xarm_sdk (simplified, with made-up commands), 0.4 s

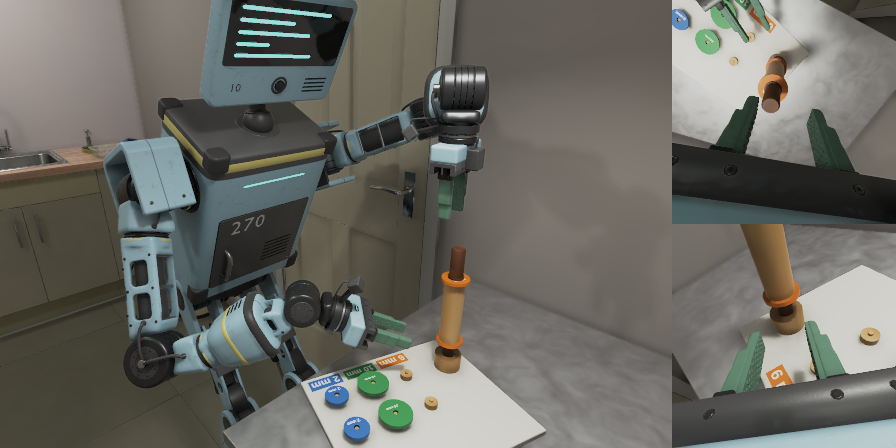R 521 23 90, 62 69 -37, 74 -67 0, 42. L 558 102 342, 1 1 -100, -14 99 0, 50. Base. Camera 915 -541 580, -67 65 -35, 70 71 -1
right.set_servo_cartesian([520.8, 22.5, 90.5, -179.6, -68.3, 47.4])
right.set_gripper_position(323)
left.set_servo_cartesian([557.5, 102.0, 341.9, 179.7, 0.3, -172.2])
left.set_gripper_position(386)
base.move(0.0, 0.0, 0.0)

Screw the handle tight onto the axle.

right.set_servo_cartesian([521.5, 21.9, 91.7, -178.9, -68.0, 46.7])
left.set_servo_cartesian([556.6, 101.8, 342.0, 179.8, 0.2, -172.2])
